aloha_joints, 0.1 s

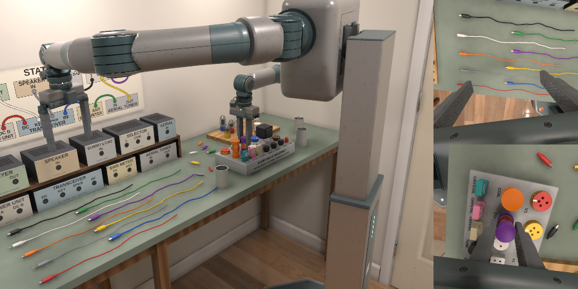R joints 44 45 -78 125 51 -90 -1, 410 -198 930, 0 0 -100, 97 -22 0, 32. L joints 91 58 -97 79 -88 84 -160, 653 502 1143, 0 0 -100, 0 -100 0, 128. Torso joints 923. Base. Camera -340 1255 1577, 49 -79 -37, -86 -51 -3
[1.591, 1.017, -1.700, 1.376, -1.540, 1.461, -2.784, 1.00, 0.769, 0.787, -1.360, 2.183, 0.899, -1.571, -0.012, 0.25, 0.923, 0.000, 0.000, 0.000]

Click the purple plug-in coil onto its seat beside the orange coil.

[1.590, 1.017, -1.700, 1.375, -1.540, 1.460, -2.784, 1.00, 0.770, 0.787, -1.360, 2.184, 0.901, -1.574, -0.011, 0.37, 0.924, 0.000, 0.000, 0.000]
